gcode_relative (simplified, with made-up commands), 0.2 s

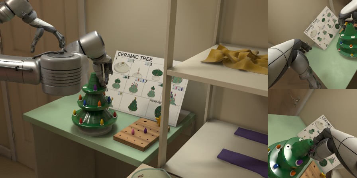R 676 -166 215, 15 0 -99, 68 72 10, 4, tips 17 40 134, 26 59 136, 7 60 135, -11 47 60. L 539 94 316, 0 -1 -100, -100 2 0, 104, tips 8 17 129, 25 -119 131, 7 -120 132, -12 -121 128. Base. Camera 86 -1229 655, 54 76 -36, 82 -57 2

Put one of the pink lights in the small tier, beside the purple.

T1 G91 G1 X0.0 Y0.0 Z0.0 A0.0 B0.0 C0.0 S5.0
T1 M100 (thumb) 0.0 -5.6 1.5
T1 M100 (index) 0.5 3.5 1.4
T1 M100 (middle) 0.1 3.5 1.5
